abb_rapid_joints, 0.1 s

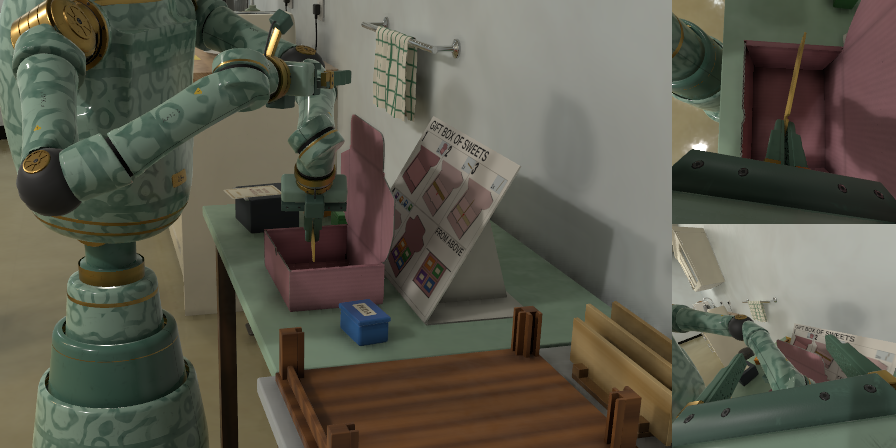R joints 36 51 -18 116 -75 63 -66, 447 -145 1185, 18 98 -9, 98 -18 2, 110. L joints 79 -13 -99 58 126 -128 48, 417 -30 886, -15 41 -90, 95 32 -1, 2. Torso joints 357. Base. Camera 878 -1580 1412, -25 92 -30, 96 26 1
T_ROB_R: MoveAbsJ [36.2,50.7,-17.6,116.2,-74.7,63.3,-65.8], vmax, fine, tool0;
T_ROB_R: g_MoveTo 110.0;
T_ROB_L: MoveAbsJ [79.0,-12.9,-99.4,57.9,126.1,-128.5,47.8], vmax, fine, tool0;
T_ROB_L: g_MoveTo 2.2;
Set_torso [357.2];
Set_base [0.0,0.0,0.0];

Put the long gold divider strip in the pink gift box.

T_ROB_R: MoveAbsJ [36.1,50.7,-17.5,116.2,-74.7,63.2,-65.8], vmax, fine, tool0;
T_ROB_L: MoveAbsJ [77.8,-12.4,-98.9,55.9,123.3,-127.8,44.1], vmax, fine, tool0;
T_ROB_L: g_MoveTo 0.0;
Set_base [0.0,0.1,0.0];
